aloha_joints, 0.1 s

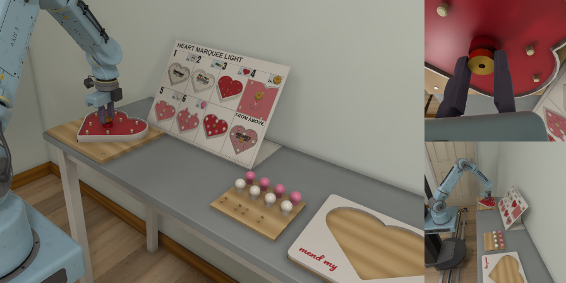R joints -37 40 -14 99 0 50 81, 531 247 859, 0 0 -100, 97 22 0, 27. Torso joints 468. Base. Camera -74 -570 1303, 73 50 -47, 60 -80 6
[-0.653, 0.705, -0.247, 1.721, 0.003, 0.870, 1.409, 0.37, 0.468, 0.000, 0.000, 0.000]

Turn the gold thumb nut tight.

[-0.738, 0.722, -0.391, 1.734, 0.127, 0.884, 1.765, 0.00, 0.468, 0.000, 0.000, 0.000]
